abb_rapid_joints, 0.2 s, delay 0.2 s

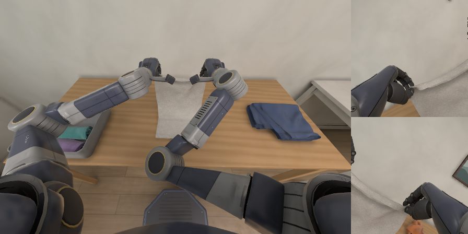R joints -57 67 66 110 -23 -64 -40, 603 -132 1112, 58 9 -81, 81 -3 58, 0, tips 13 40 125, 25 50 126, 4 53 126, -13 47 122, -28 49 110. L joints 36 81 -78 107 19 -70 73, 606 82 1112, 58 -11 -81, -81 1 -58, 0, tips 16 -44 122, 22 -60 126, 4 -56 125, -12 -52 121, -27 -54 109. Torso joints 570. Base. Head 0 52. Camera 109 1 1424, 62 0 -79, 0 -100 0
T_ROB_R: MoveAbsJ [-57.4,66.8,66.5,109.9,-23.2,-64.4,-40.0], vmax, fine, tool0;
T_ROB_R: g_MoveTo 0.0;
T_ROB_R: Set_thumb [13.5,40.1,124.7];
T_ROB_R: Set_index [25.2,50.4,125.8];
T_ROB_R: Set_middle [3.6,52.7,125.8];
T_ROB_R: Set_ring [-12.8,47.0,121.6];
T_ROB_R: Set_little [-27.6,49.3,109.5];
T_ROB_L: MoveAbsJ [35.8,80.8,-77.9,106.7,18.9,-69.9,72.7], vmax, fine, tool0;
T_ROB_L: g_MoveTo 0.0;
T_ROB_L: Set_thumb [16.1,-44.2,121.9];
T_ROB_L: Set_index [21.6,-59.6,125.6];
T_ROB_L: Set_middle [4.4,-56.2,125.0];
T_ROB_L: Set_ring [-12.4,-51.8,121.4];
T_ROB_L: Set_little [-27.2,-53.9,109.3];
Set_torso [569.9];
Set_base [0.0,0.0,0.0];
Set_head [-0.1,51.7];

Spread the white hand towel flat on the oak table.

T_ROB_R: MoveAbsJ [-54.8,64.0,68.7,103.4,-18.7,-58.4,-40.1], vmax, fine, tool0;
T_ROB_R: Set_thumb [18.3,69.6,110.6];
T_ROB_R: Set_index [19.3,34.7,118.2];
T_ROB_R: Set_middle [4.6,42.5,120.9];
T_ROB_R: Set_ring [-12.8,46.9,121.6];
T_ROB_R: Set_little [-27.5,49.3,109.5];
T_ROB_L: MoveAbsJ [34.6,78.3,-81.3,100.2,14.8,-63.5,73.9], vmax, fine, tool0;
T_ROB_L: Set_thumb [18.0,-64.2,112.0];
T_ROB_L: Set_index [20.2,-43.3,119.2];
T_ROB_L: Set_middle [4.9,-49.2,121.7];
T_ROB_L: Set_little [-27.0,-53.9,109.3];
Set_torso [568.5];
Set_base [0.0,0.2,0.0];
Set_head [0.0,51.7];
